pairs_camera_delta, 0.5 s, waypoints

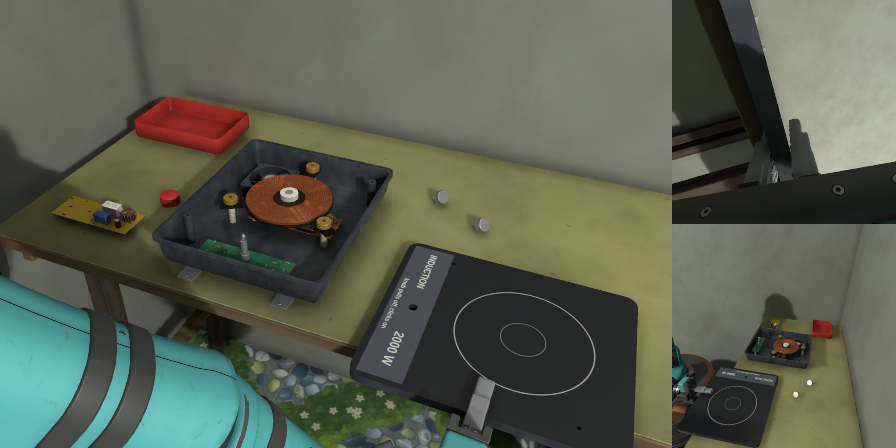R 180 208 784, 41 -63 66, -2 -73 -69, 13. Base. Camera 639, 1 -80 -59

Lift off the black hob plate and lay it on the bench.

position x=+0 y=+2 z=+2 rotation rx=-0.1 ry=+0.2 rz=-0.1 grip=-12 | base forward=+1 left=+0 turn_left=+0.0
